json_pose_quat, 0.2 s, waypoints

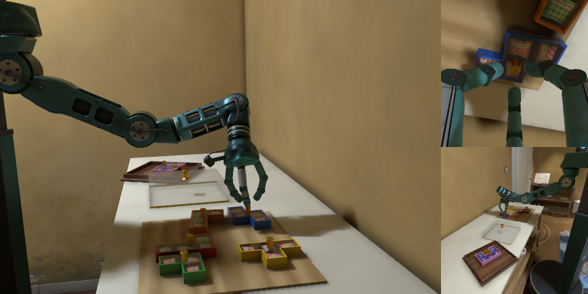R 638 161 874, 12 3 -99, -18 98 1, 34, tips 0 -25 152, 22 13 152, -22 13 152. Base. Camera 923 -906 1214, -31 93 -18, 95 31 -3
{"arm": {"position": [0.638, 0.161, 0.874], "rotation": [0.060, -0.089, 0.994, 0.010], "gripper": 0.034, "thumb": [0.000, -0.025, 0.152], "index": [0.022, 0.013, 0.152], "middle": [-0.022, 0.013, 0.152]}, "base": [0.000, 0.000, 0.000]}

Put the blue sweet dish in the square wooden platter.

{"arm": {"position": [0.638, 0.161, 0.866], "gripper": 0.026, "thumb": [0.000, -0.020, 0.152], "index": [0.018, 0.011, 0.152], "middle": [-0.018, 0.011, 0.152]}}
